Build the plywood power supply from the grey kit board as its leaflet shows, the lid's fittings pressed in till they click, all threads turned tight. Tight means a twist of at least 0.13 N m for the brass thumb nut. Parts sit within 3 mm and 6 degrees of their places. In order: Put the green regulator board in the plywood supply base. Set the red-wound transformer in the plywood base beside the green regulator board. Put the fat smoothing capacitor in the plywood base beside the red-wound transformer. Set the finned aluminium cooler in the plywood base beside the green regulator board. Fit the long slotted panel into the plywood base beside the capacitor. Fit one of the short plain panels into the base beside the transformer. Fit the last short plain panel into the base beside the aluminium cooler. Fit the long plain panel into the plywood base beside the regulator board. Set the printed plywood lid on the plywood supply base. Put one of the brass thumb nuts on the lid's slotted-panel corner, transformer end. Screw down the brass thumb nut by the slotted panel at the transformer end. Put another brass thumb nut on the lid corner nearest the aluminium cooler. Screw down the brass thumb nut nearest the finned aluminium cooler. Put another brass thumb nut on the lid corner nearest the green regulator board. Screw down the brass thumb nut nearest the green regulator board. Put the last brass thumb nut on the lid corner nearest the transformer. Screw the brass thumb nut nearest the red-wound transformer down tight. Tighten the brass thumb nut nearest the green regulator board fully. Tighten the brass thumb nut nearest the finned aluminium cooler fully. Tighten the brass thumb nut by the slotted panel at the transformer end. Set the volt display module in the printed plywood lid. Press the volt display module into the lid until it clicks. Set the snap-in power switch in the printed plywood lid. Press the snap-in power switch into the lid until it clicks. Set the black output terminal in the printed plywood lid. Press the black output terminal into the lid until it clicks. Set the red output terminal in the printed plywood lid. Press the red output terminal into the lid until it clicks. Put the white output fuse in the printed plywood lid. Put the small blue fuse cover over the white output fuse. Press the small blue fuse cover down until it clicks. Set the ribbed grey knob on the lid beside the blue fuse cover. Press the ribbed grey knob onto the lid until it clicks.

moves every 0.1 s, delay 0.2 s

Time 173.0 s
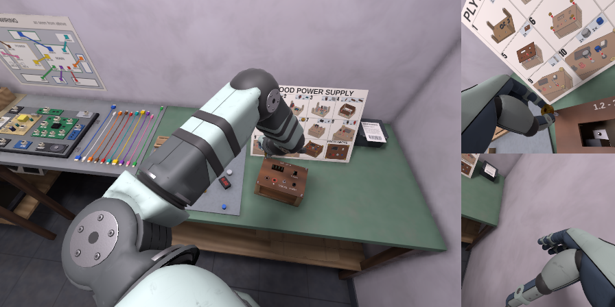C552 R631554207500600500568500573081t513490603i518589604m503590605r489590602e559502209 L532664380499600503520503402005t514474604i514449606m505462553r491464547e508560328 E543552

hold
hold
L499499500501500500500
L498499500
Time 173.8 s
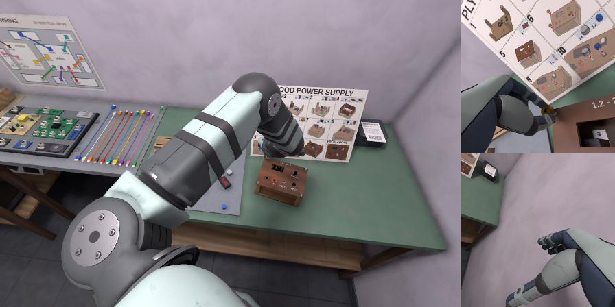C552 R631554207500600500568500573081t513490603i518589604m503590605r489590602e559502209 L532666380499600504520504402006t514474604i514450606m505462553r491464547e509561328 E543552

L499503499
hold
hold
Lt501495498i501505498m500500501r500500501
Lt500504500i500496500m500500502r500500502
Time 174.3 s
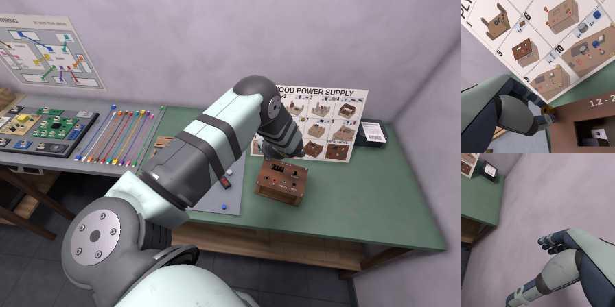C552 R631554207500600500568500573081t513490603i518589604m503590605r489590602e559502209 L532667380499600504519504402005t514474604i514449606m505462553r491464547e509563328 E543552

Lt500505500r500501502
Li499496500m500500502r500501502
L499500500t501503500i499498500m500500502
Lr500500502
L499499500t501499500i499501500m500500502
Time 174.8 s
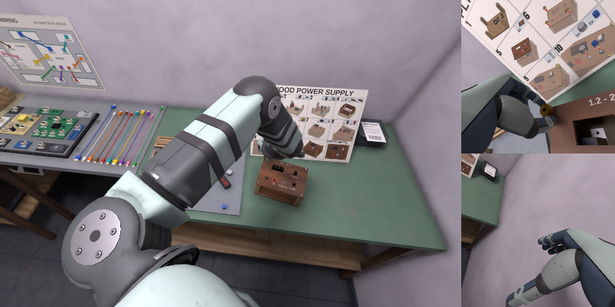C552 R631554207500600500568500573081t513490603i518589604m503590605r489590602e559502209 L532667380499600503519504402012t514478604i513445606m505462555r491465550e509563328 E543552

Lt500494499i500506499
Lt500488498i501512498
Lt500486497i502515497m500500501r500500501
Lt498488498i502513497
hold
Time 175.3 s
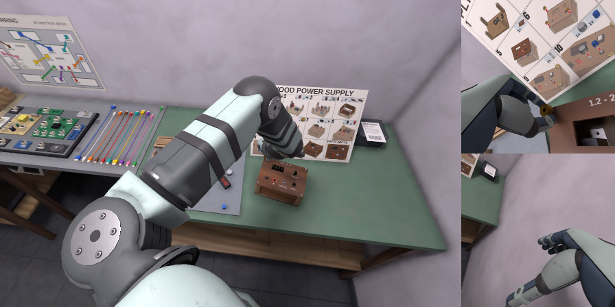C552 R631554207500600500568500573081t513490603i518589604m503590605r489590602e559502209 L532667380499600504519504402007t514475604i513448605m506462557r491465551e509563328 E543552

Lt498488497i503512496
Li504513495
Lt498487496
Lt498486497
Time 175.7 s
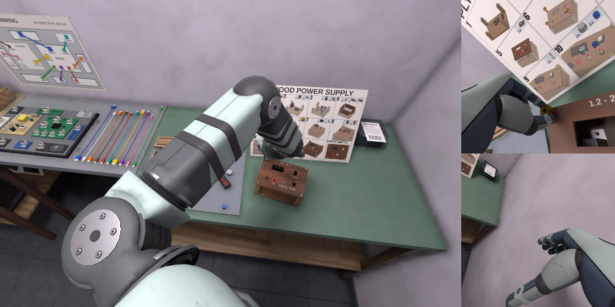C552 R631554207500600500568500573081t513490603i518589604m503590605r489590602e559502209 L532667380499600504519504402005t513474605i513449606m506462558r491465552e509563328 E543552

Li501513496m500500501
Lt501486497i501514496
Lt502486497
Lt497498500i503502500
